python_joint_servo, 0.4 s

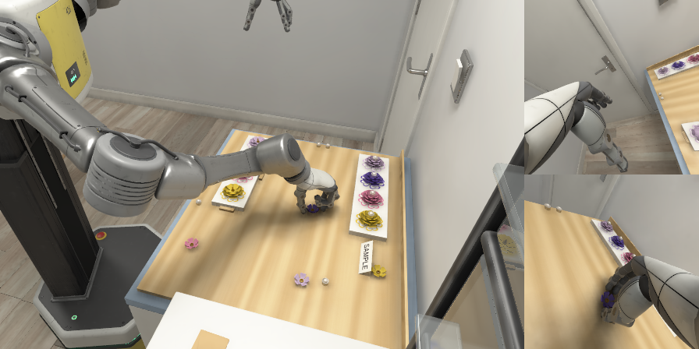R joints 60 60 -83 95 42 -40 60, 726 -280 28, 0 0 -100, 98 22 0, 35, tips 14 24 134, 26 75 136, 7 76 135, -11 44 71. L joints 74 62 -53 123 63 -91 73, 643 189 336, 0 0 -100, -100 0 0, 104, tips 9 10 133, 25 -112 135, 6 -113 135, -11 -113 131. Torso joints 740. Base. Camera 524 -952 702, 8 77 -64, 100 -9 1
right.servo_j([1.046, 1.042, -1.449, 1.661, 0.737, -0.692, 1.051])
right.gripper.move(0.035)
right.move_thumb(0.014, 0.024, 0.134)
right.move_index(0.026, 0.075, 0.136)
right.move_middle(0.007, 0.076, 0.135)
right.move_ring(-0.011, 0.044, 0.071)
left.servo_j([1.294, 1.085, -0.930, 2.143, 1.093, -1.581, 1.274])
left.gripper.move(0.104)
left.move_thumb(0.009, 0.010, 0.133)
left.move_index(0.025, -0.112, 0.135)
left.move_middle(0.006, -0.113, 0.135)
left.move_ring(-0.011, -0.113, 0.131)
torso.move(0.740)
base.move(0.000, 0.000, 0.000)

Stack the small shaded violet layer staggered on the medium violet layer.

right.servo_j([1.042, 1.038, -1.448, 1.656, 0.732, -0.689, 1.052])
right.gripper.move(0.013)
right.move_thumb(0.015, 0.029, 0.134)
right.move_index(0.026, 0.065, 0.135)
right.move_middle(0.007, 0.068, 0.135)
left.servo_j([1.294, 1.085, -0.930, 2.142, 1.093, -1.581, 1.273])
